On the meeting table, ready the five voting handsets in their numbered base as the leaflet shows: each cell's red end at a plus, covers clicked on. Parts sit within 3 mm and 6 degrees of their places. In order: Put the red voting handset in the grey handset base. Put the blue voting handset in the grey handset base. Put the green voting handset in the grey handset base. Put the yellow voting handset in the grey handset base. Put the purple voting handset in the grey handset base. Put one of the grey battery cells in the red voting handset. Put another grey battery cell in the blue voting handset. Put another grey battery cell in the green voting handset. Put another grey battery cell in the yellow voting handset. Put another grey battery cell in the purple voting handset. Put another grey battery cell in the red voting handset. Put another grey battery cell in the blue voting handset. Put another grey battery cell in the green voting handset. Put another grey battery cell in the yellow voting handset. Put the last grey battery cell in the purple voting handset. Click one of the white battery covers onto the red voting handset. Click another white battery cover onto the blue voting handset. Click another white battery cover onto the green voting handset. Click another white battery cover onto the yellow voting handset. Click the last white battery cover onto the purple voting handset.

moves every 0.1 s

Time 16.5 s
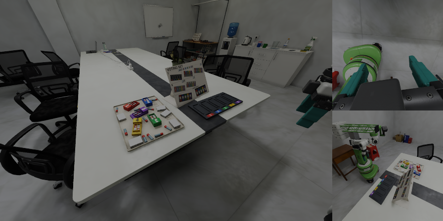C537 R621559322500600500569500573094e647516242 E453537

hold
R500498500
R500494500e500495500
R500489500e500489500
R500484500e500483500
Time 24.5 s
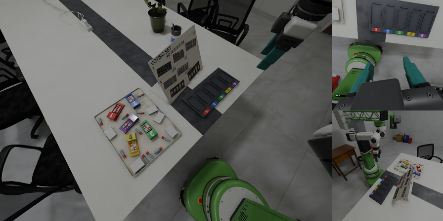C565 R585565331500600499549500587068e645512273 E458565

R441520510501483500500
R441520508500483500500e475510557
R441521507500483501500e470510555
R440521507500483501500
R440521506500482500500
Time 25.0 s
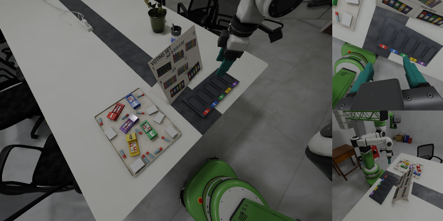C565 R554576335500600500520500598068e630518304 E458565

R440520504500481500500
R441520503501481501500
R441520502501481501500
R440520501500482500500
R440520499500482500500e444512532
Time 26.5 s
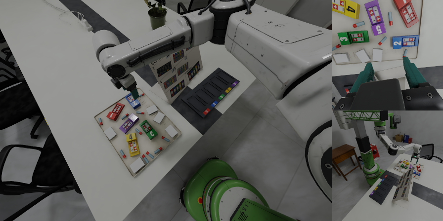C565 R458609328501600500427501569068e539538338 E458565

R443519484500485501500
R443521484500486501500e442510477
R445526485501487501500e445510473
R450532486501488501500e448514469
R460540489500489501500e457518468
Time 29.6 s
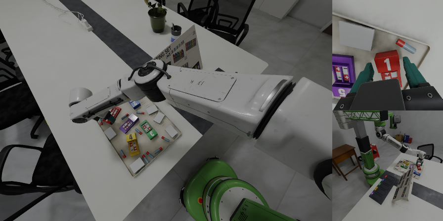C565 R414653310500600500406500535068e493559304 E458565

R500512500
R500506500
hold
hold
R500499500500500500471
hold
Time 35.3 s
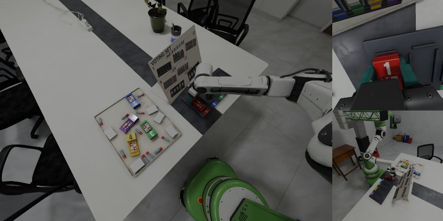C565 R545652344500600500573500568055e614567303 E458565

hold
R500500500
hold
hold
R499489500
R496477498500498500500
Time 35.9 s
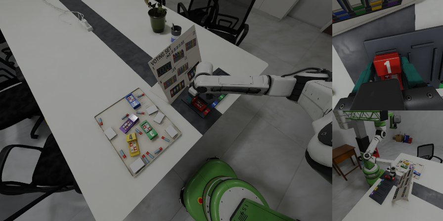C565 R544649344500600500573500568062e615566303 E458565

R482469493500486500500
R467467487500473500506e490477526
R454475482500461500500e478478535
R449486480500455500500e467483537
R448495479499452500500
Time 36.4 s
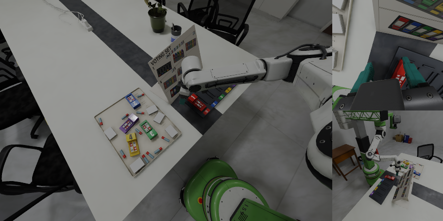C565 R527638337500600501529499596066e607556317 E458565

R451497481500451500500
R453499482500451500500
R455500483500452500500
R455500485499452501500
R456499488500452500500
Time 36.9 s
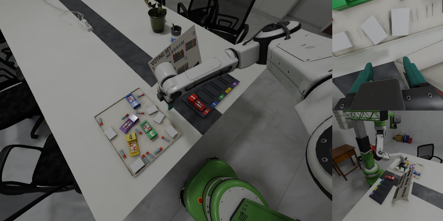C565 R499637327500600500435500576068e582550332 E458565

R455499490500451500500e446482518
R453500492500451500500e445482514
R452500496500452501500e444484509
R451499501500452501500
R449499510500451500500
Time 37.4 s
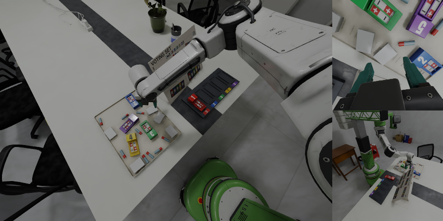C565 R473638326500600500400500496068e552541338 E458565

R448500518500452500500
R449504525500456501500
R454509526500462501500
R469515518500476500500
R485517509500490500500
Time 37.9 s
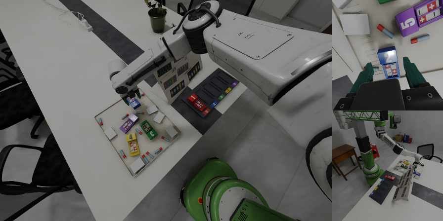C565 R452641336500600499421500438068e527541334 E458565

R496512504
R500505501
hold
hold
R501507500e498501499
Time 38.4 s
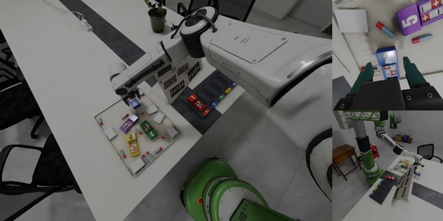C565 R451645337500600500422500437068e525543333 E458565

R501514499501499500500
R501519499
R501520499
R501518500
R500512500
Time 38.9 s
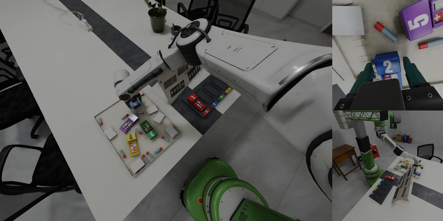C565 R451654337500600500423500436068e523549330 E458565

R500506500
hold
hold
R500499500500500500471
hold
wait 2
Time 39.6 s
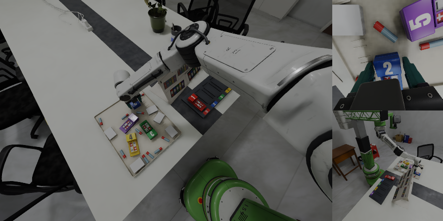C565 R451655337500600500423500436061e523550330 E458565

hold
hold
hold
hold
R500490499
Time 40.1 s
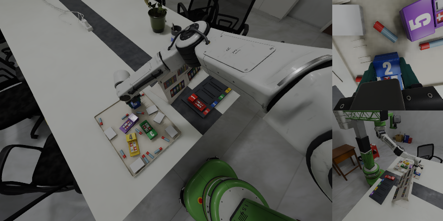C565 R451655337500600500423500436051e523550330 E458565

R502477498500501500500
R508463493500506501500e516473514
R517457485500511500500
R529462475500520500500
R538474466499528500500
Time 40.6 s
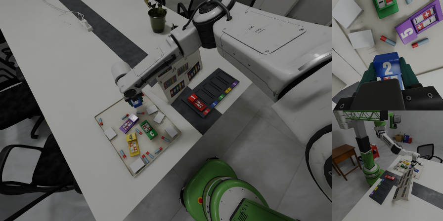C565 R460637329499600501411500455051e533538336 E458565

R544486461499534500500e540499508
R547494460499538499500e540508504
R551499465499541499500e547515501
R555500473499543500500
R559500487500545500500
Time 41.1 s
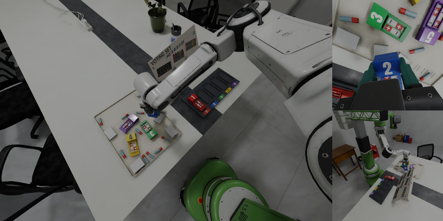C565 R487634311500600500404500526051e559542338 E458565

R560500501500546500500
R559500513499547499500
R557500522499547499500
R554500529500547500500
R552500534500547500500
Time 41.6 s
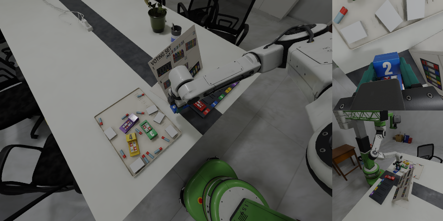C565 R517634322500600500459500591051e596549326 E458565

R549500537500546499500e547501471
R547500540500545499500e538500473
R547500540500543500500e533501473
R547500541500541500500
R546502541500538500500
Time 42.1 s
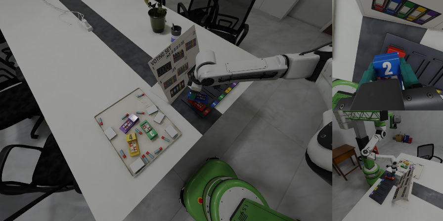C565 R543634343500600499537501593051e617550311 E458565

R545506540500535500500
R541514536500531500500
R535522531501525499500
R522524519501515499500
R509521507e496509499
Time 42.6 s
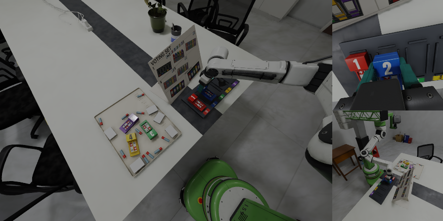C565 R560644358500600499574501568051e620556304 E458565

R501513501
R500504500500500500500
R500500500
hold
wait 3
R499500499
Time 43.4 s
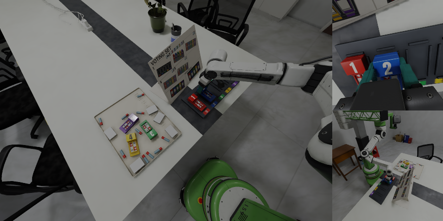C565 R560646358500600500574500568051e620557304 E458565

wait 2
R500499500
hold
R500502500
R501506500
R501510499501500500500
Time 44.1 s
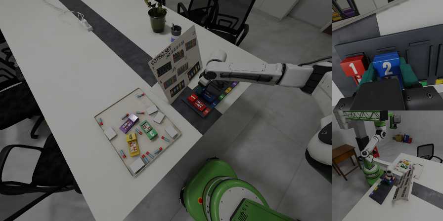C565 R560647358500600500574501568051e619558304 E458565

R500510499
R500509500
R500508501
R500505500
hold
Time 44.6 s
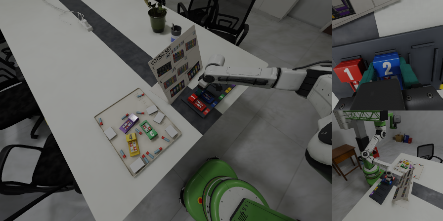C565 R560652358500600500574500568051e618561303 E458565

R500500500
hold
hold
R500501500500500500511
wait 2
R500500500
hold
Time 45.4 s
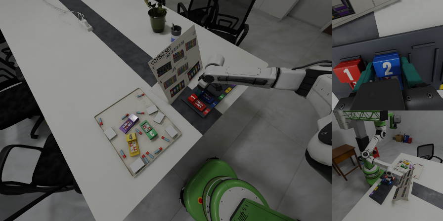C565 R560652358500600500574500568062e618561304 E458565

hold
hold
hold
R499489499
R496477496500498500500
R485468487500486500500
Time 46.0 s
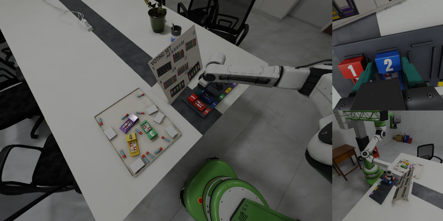C565 R560649358500600500573500568062e619559303 E458565

R473467475500473500506e503476511
R462476466500462500500e496478517
R457487462500455500500e488484521
R456496461499452500500e482488524
R458498463500451500500
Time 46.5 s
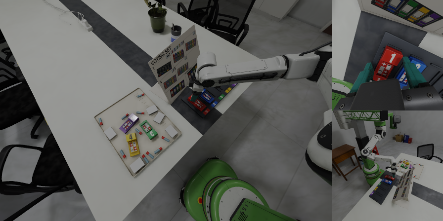C565 R542637342500600500520500598068e616549313 E458565

R460500465500451500500
R461500466500451500500
R462500466500451500500
R463499467500451500500
R463500467500451500500
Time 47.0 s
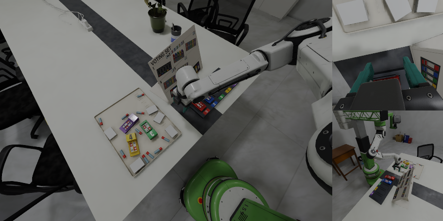C565 R521637324500600500435500576068e598544327 E458565

R462500467500451500500
R461500465499451500500
R460499464500451500500
R458500462500452500500
R456501461500453500500
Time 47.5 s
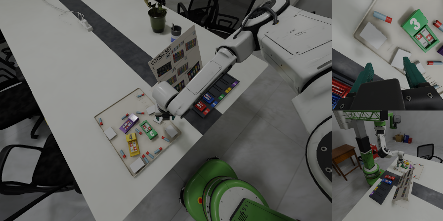C565 R500637305500600500400500494068e566541338 E458565

R455505461500457500500
R459510463500463500500
R472515474499477500500
R485517487
R495511496500499501500
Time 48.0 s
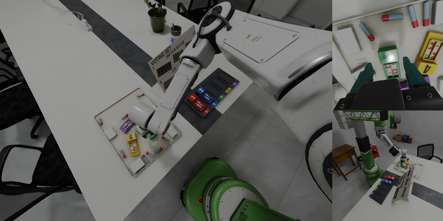C565 R480644288501600500423500437068e538544336 E458565

hold
hold
hold
R500500500
hold
R500504500
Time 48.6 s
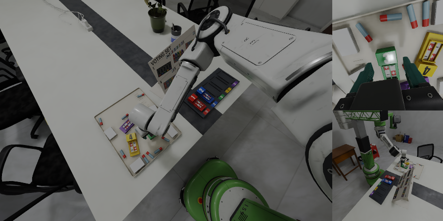C565 R480645288500600500423500437068e538545336 E458565

R501510501
R501516501
R500520500500499500500
R500519499
R500515500
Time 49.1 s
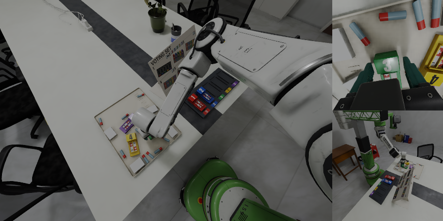C565 R480654288500600500423500436068e537550334 E458565

R501509500
R500504500
hold
hold
R500499500500500500471
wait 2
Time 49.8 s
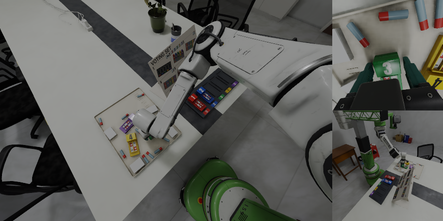C565 R480655288500600500423500436067e537552333 E458565

hold
hold
hold
hold
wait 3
R501489500
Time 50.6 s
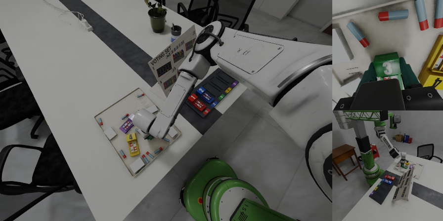C565 R480655288500600500423500436051e537552333 E458565

R502476502500501500500
R509462509500507500500
R519455517500514500500
R532462528500524500500e548471512
R541476536500533499500
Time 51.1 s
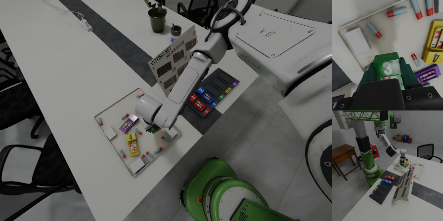C565 R486639293499600500415500448051e551539339 E458565

R547488541499540499500
R548495543500543500500
R549499543500546500500
R548500543500548500500
R547500542500549500500
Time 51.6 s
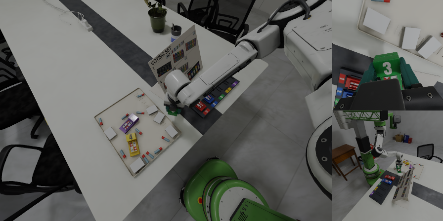C565 R513634317499600500405500532051e589537333 E458565

R547500541500549499500
R546500541500549499500
R546500541501550500500
R546499541501550500500
R547499542500549500500e528503476
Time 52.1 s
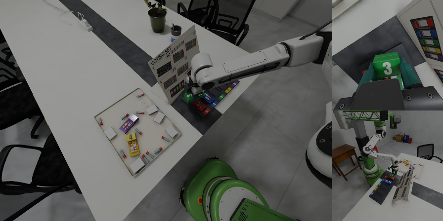C565 R538634339500600500469500595051e614540318 E458565

R547500542500548500500
R548500543500546499500
R548501543500544499500
R548504542500541500500
R544513539501536500500e502511494
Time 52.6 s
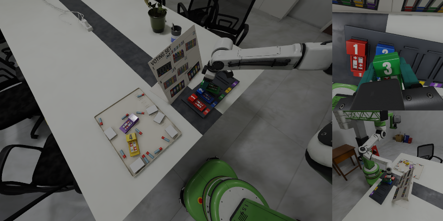C565 R561635360500600499544500590051e622543308 E458565

R538522534501529499500e495514499
R523525521500517499500e492516501
R510523509500507500500e493514501
R501514502
R500505500
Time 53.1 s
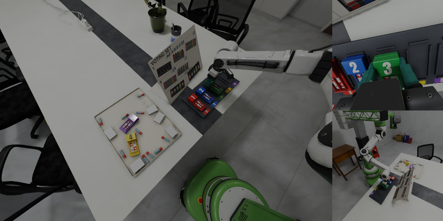C565 R575646372500600499574501568051e619550309 E458565

hold
hold
R499504500
R499508500501500500500
R500510499
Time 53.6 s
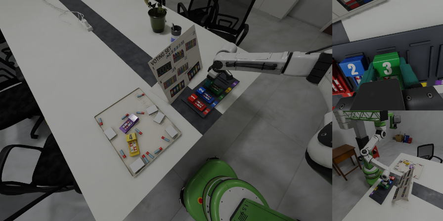C565 R575648372500600500573500568051e619551308 E458565

R500510500
R500509500
R500507500
hold
R500501500
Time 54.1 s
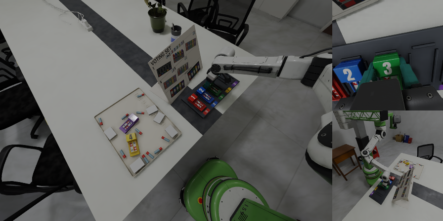C565 R575652372500600500573500568051e617554308 E458565

hold
hold
R500500500500500500511
hold
hold
hold
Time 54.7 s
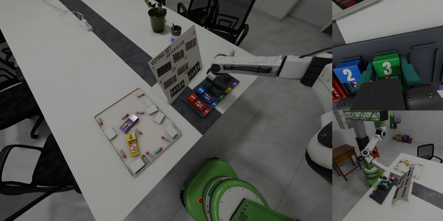C565 R575652372500600500573500568062e617554309 E458565

hold
hold
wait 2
R499488499
R496476496
R483468487500501500500e510483498
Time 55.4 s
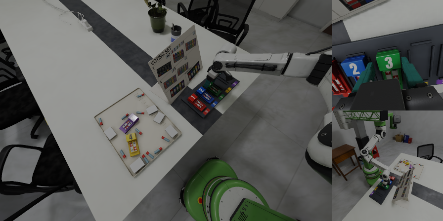C565 R573646370500600500573500568062e619551308 E458565

R468468477500502500506e507486499
R457476468500504500500e502495500
R451487463500505500500e495505503
R447496461499505500500e489513505
R447499461499505500500e484518507
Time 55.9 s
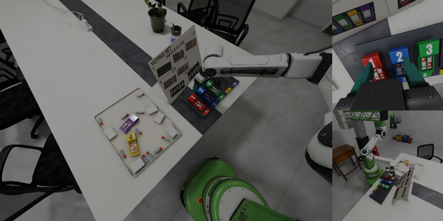C565 R549637353500600500578499562068e619551309 E458565

R447501461500506500500e480521508
R447501461500506500500e476522510
R447500461500506501500e472523510
R447500461500506501500
R447500460499506500500
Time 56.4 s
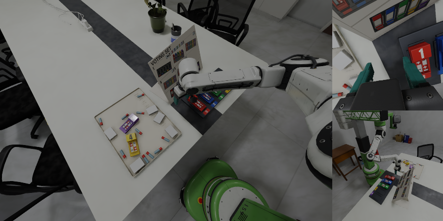C565 R523637334500600501584500554068e605563314 E458565

R447500461499506500500
R447500461500506500500
R448500461500507500500e452524506
R448500460500507500500e449522504
R447500461500506501500e446522500
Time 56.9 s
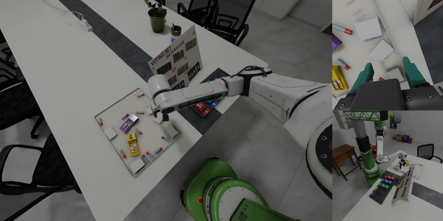C565 R492637311501600500591499542068e580577317 E458565

R447500461500505501500e444522496
R448500461500505500500e443519493
R448500461500505500500e442515490
R448501461500505501500e442512487
R449506462500504501500e445509484
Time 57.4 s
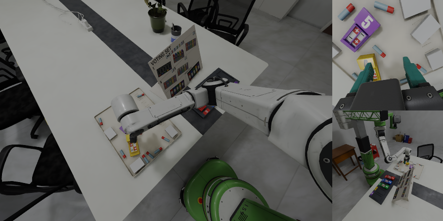C565 R467637292501600500594499534068e549586313 E458565

R454511466500503501500e450506483
R468515477500502501500
R483517488500501501500
R494511497
hold
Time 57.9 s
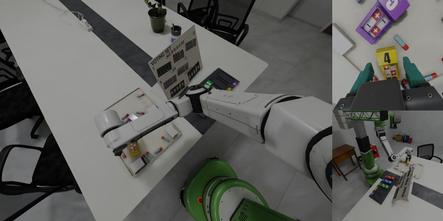C565 R452645282500600500595500531068e534588307 E458565

R500500501
hold
R500501500
R500506500
R499512500500499500500
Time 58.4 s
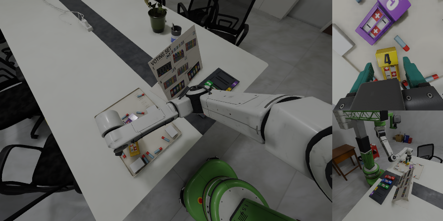C565 R452647282500600500595500531068e534589306 E458565

R499517499
R499518499
R500515500e500502498
R500511501
hold
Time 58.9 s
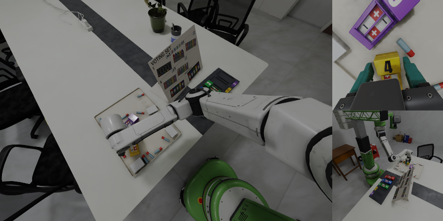C565 R452654282500600500595500532068e534590305 E458565

hold
hold
R500500500500500500471
hold
hold
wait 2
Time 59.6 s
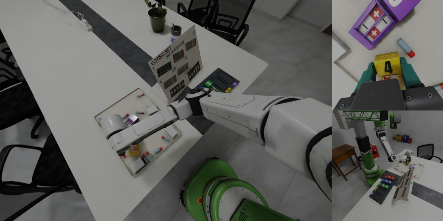C565 R452654282500600500595500532052e534590304 E458565

hold
hold
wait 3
R501488500
R503475501
R511463509e510491514
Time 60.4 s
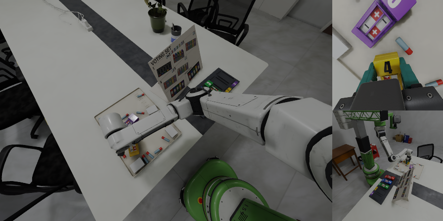C565 R452649282500600500595500532051e534590305 E458565

R522457518500499500500e521488520
R536464527500497500500e536489520
R546477534500496499500e548491518
R551490539499496499500e555490515
R553497540500496499500e558488511
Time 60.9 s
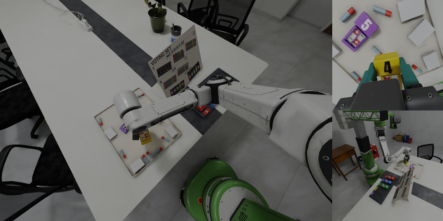C565 R471634297499600500593501536051e555584315 E458565

R553499540500496499500e558485508
R553500539500496499500e557483505
R553500540500495499500e556480502
R553500540500495499500e553478499
R552499540500495500500e551477496
